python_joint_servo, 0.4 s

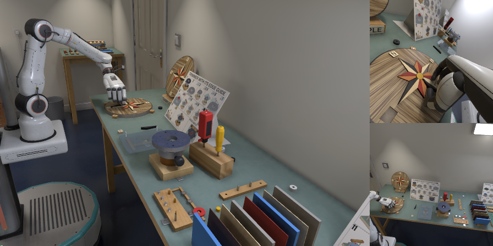R joints -28 10 113 -68 92 99, 516 73 850, 2 -8 -100, 14 -99 8, 16, tips 24 41 154, 25 94 157, 8 62 106, -14 57 94, -30 56 84. Torso joints 360. Base. Camera 141 -1448 1434, 44 80 -41, 89 -46 4
arm.servo_j([-0.495, 0.180, 1.968, -1.178, 1.612, 1.730])
arm.gripper.move(0.016)
arm.move_thumb(0.024, 0.041, 0.154)
arm.move_index(0.025, 0.094, 0.157)
arm.move_middle(0.008, 0.062, 0.106)
arm.move_ring(-0.014, 0.057, 0.094)
arm.move_little(-0.030, 0.056, 0.084)
torso.move(0.360)
base.move(0.000, 0.000, 0.000)

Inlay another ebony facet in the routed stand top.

arm.servo_j([-0.495, 0.188, 1.976, -1.175, 1.598, 1.746])
arm.move_thumb(0.024, 0.040, 0.155)
arm.move_index(0.025, 0.093, 0.157)
arm.move_middle(0.008, 0.062, 0.105)
